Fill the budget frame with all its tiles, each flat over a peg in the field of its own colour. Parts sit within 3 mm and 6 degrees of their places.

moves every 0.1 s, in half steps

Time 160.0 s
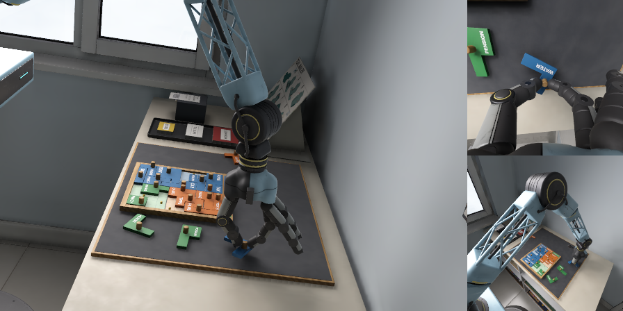C523 R531657512507600499600493496009t500483676i530615665m500515677r470615665e458499542

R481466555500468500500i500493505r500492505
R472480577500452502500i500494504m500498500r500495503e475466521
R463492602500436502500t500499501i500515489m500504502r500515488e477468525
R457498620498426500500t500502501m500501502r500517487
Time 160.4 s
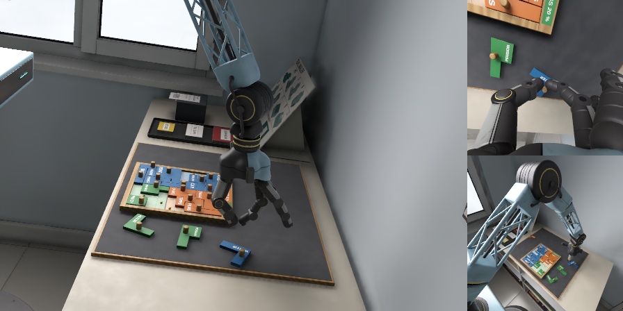C523 R526652527507600502596493527002t500485675i530611668m500511676r470611667e453492546

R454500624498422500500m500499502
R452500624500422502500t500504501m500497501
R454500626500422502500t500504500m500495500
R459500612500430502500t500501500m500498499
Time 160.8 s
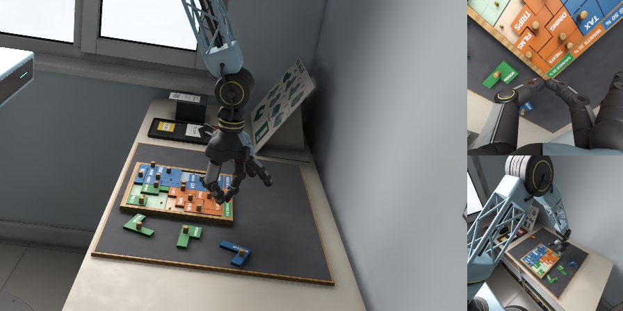C523 R516652552505600504568494573000t500488676i530624657m500510678r470624657e448487551

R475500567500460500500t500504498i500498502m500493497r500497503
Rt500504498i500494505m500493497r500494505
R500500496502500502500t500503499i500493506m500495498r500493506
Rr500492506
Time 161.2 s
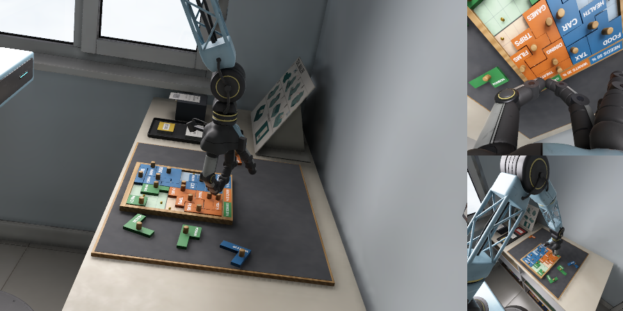C523 R513652561504600505553494584000t500489676i530620661m500508678r470619661e447486553

Ri500495504r500493505
Rr500493505
R502490494500500500500t500502499i500499501m500497499r500497502
R505470484t500496500i500504497m500503500r500504497
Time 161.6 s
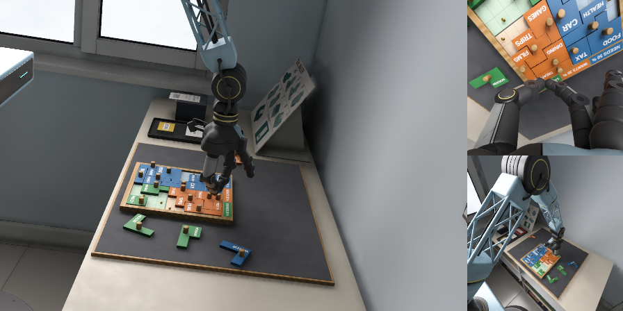C523 R513652560503600505553494585000t500489676i530616665m500509678r470612667e447486552

R515460467t500491500i500508493m500510500r500511492
R524466447t500489500m500511500r500511492
R533482426r500508494
R540492410i500505496
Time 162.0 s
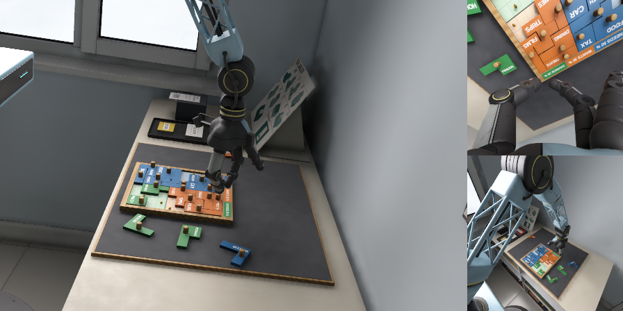C523 R517646551503600505553494585016t500479676i530620661m500519678r470624658e445483546

R546496402
R545500398r500501499
R544502402
R540500410502500498500
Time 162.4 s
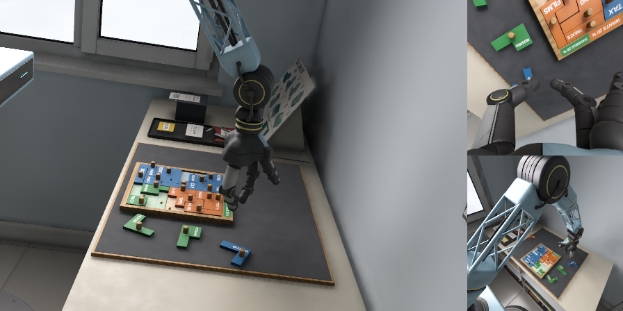C523 R526645531503600505553494585019t500477676i530624657m500520678r470623658e449488534

R535500424
R529500439
R520500457
R511500473
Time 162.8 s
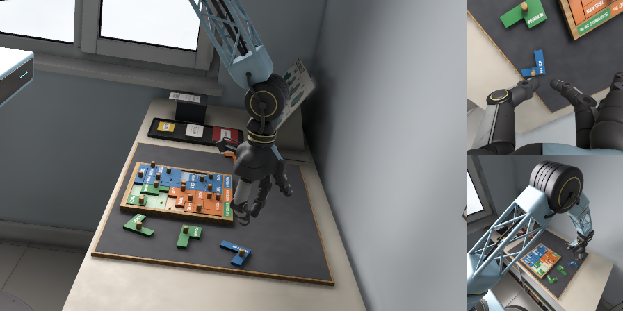C523 R532646518504600506553493585019t500477676i530625657m500520678r470623658e451492526

R505498486
R502500494
hold
R500500500
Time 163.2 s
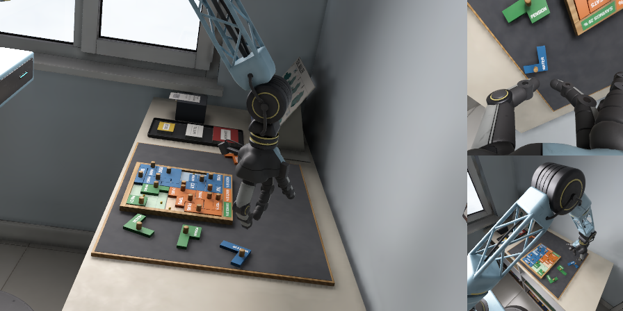C523 R533645516504600506553493585019t500477676i530625657m500520678r470623658e451493525

hold
hold
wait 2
R498504498500510500500
R498512496500524500500e507504520
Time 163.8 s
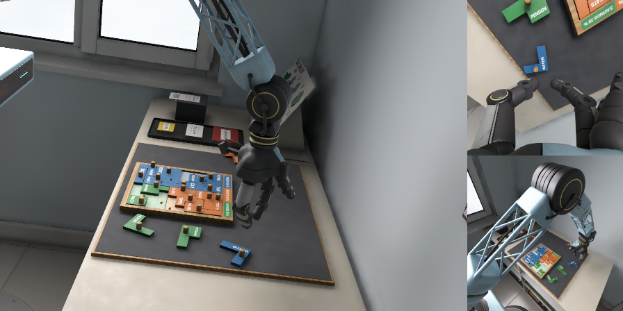C523 R533646516504600506555493583019t500477676i530625657m500520678r470623658e451493525

R496524494500546500500
R494532492500564500500
R489534488500578502500
R489532484500582500500
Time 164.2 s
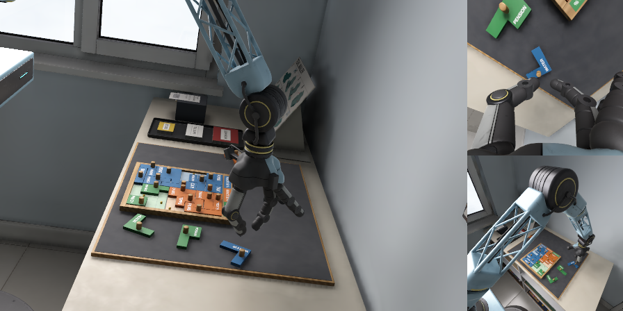C523 R532651514506600504584493555020t500477676i530625657m500520678r470623658e454495531

R491528488500572500500
R494526492500556500500
R496522494498536500500
R498518496498520500500
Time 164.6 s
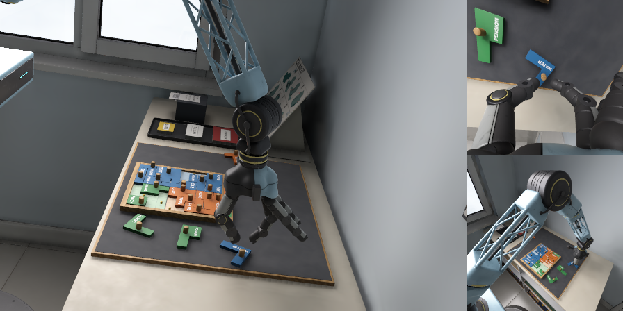C523 R530657512506600501599494516020t500477676i530625657m500520678r470623658e457498537

R498510498500510500500
hold
hold
hold
hold
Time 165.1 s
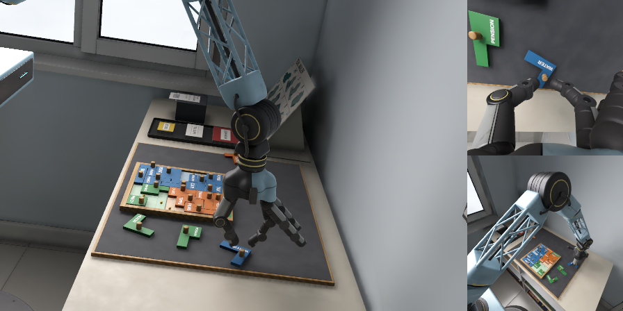C523 R530658512506600501599494511020t500477676i530625657m500520678r470623658e457499538

hold
hold
R502512500
R502524500498500498500
R502530500
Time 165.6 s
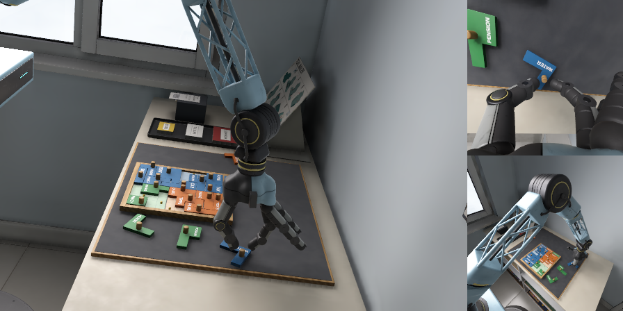C523 R531661512507600500599493511020t500477676i530625657m500520678r470623658e458500538

R500524502t500501500m500499500
R500514500t500505500m500495500
R500508500
Rt500505500m500495500
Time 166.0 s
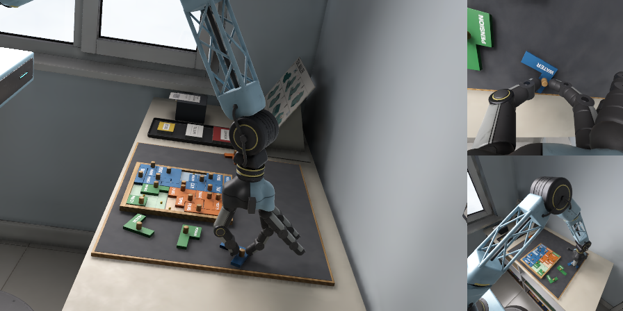C523 R531664512507600500599493512012t500481676i530625657m500516678r470623658e460503538

Rt500505500m500495500
Rt500501500m500499500
Rt500502499i500498502m500495498r500499500
R500496500t500503498i500494505m500494497r500496503
R500490500t500505498i500493506m500493497r500495504
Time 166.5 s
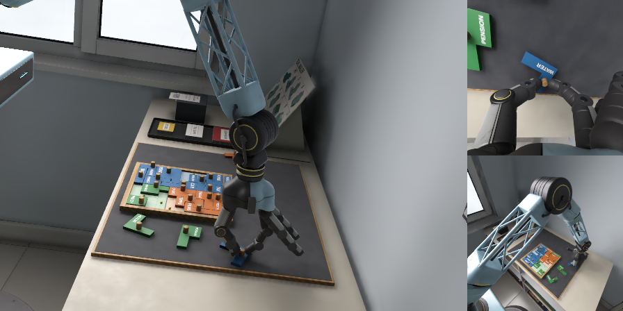C523 R531664512507600500599493512009t500482676i530623659m500515678r470619662e460503538

R500476500i500493506r500497502
R498464502i500492506m500494498r500499501
R495454512500492500500i500495504
R489454527500484500500t500504499
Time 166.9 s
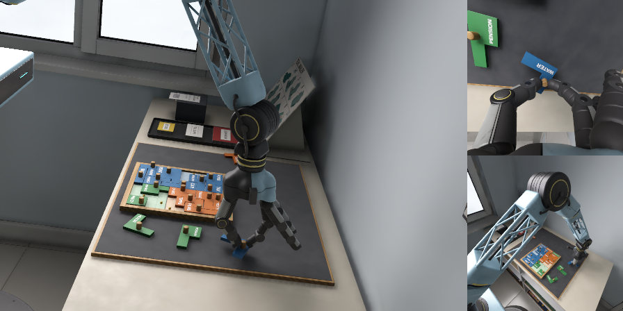C523 R530658513507600500599493513009t500483676i530614666m500515678r470613667e457498538

R480464553500468500500i500498501r500501499
R472480577500454502500i500500499
R465492602500440502500i500499500
R459498616500430502500i500496503r500498501e481474529
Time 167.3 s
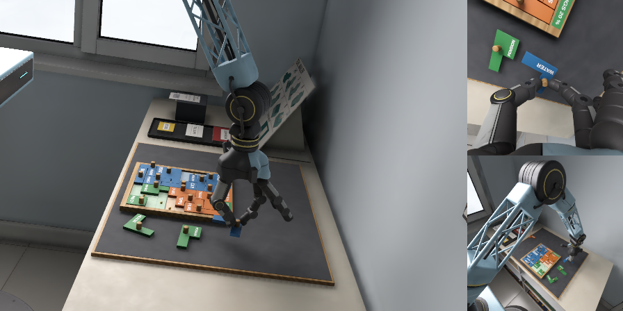C523 R525653527507600502591493542009t500483676i530612667m500515678r470614666e452491541

R454500624500424500500i500493504r500497502
R454500628500424500500i500495503r500496502
R454500626500424500500r500496502
R454500626498424502500i500499501r500496502
